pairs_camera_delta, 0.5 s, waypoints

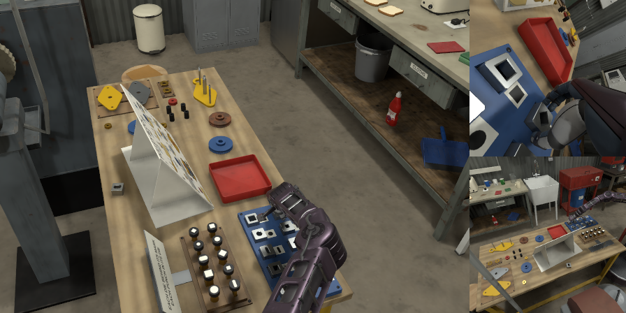R 135 166 1332, 28 66 70, -33 -62 71, 42, tips 12 12 105, 20 67 105, 6 66 105, -8 34 48, -18 34 44. Base. Camera 1843, 1 -76 -65

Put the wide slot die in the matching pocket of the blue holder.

position x=-36 y=-18 z=-63 rotation rx=-0.1 ry=+0.0 rz=+0.0 grip=+1 thumb thumb_x=+0 thumb_y=+0 thumb_z=+0 index index_x=+0 index_y=-1 index_z=+0 ring ring_x=+0 ring_y=+0 ring_z=+6 little little_x=+1 little_y=-1 little_z=+6 | base forward=+0 left=+0 turn_left=+0.0
